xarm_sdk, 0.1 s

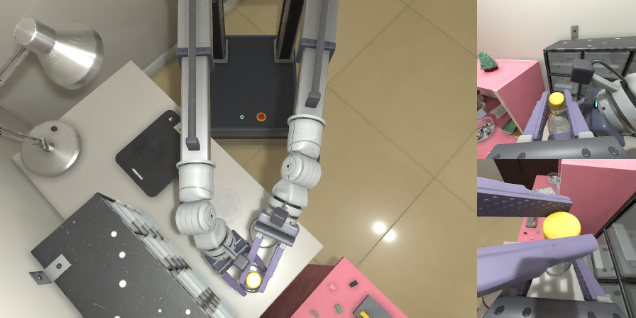R 945 -31 130, 50 47 -73, 68 -73 -1, 58. L 943 -34 232, 87 -39 -30, -41 -91 0, 30. Camera 903 -61 974, -28 0 -96, 0 100 0
right.set_servo_cartesian([945.1, -31.2, 130.3, -179.6, -43.2, 42.6])
right.set_gripper_position(621)
left.set_servo_cartesian([943.2, -34.2, 231.7, 180.0, -72.3, -24.0])
left.set_gripper_position(321)

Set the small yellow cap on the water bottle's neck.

right.set_servo_cartesian([945.0, -31.3, 130.6, -179.7, -43.0, 42.7])
right.set_gripper_position(499)
left.set_servo_cartesian([943.4, -34.4, 227.3, 180.1, -71.1, -24.1])
left.set_gripper_position(191)
